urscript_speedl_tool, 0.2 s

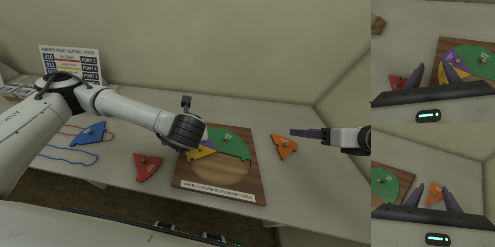R 437 363 283, 0 73 68, 100 0 0, 60. L -14 406 296, -7 83 56, 99 -1 13, 61. Base. Head 10 48. Camera 1290, 0 74 67, 100 0 0

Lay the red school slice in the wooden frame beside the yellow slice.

speedl(in_tool([0.000, 0.000, 0.000, 0.00, 0.00, 0.00]), a=5) # right
rq_move(135) # right
speedl(in_tool([-0.042, -0.133, -0.030, 0.38, -0.06, -0.56]), a=5) # left
rq_move(134) # left
set_base([0.000, 0.000, 0.00])
set_head([0.00, 0.00])
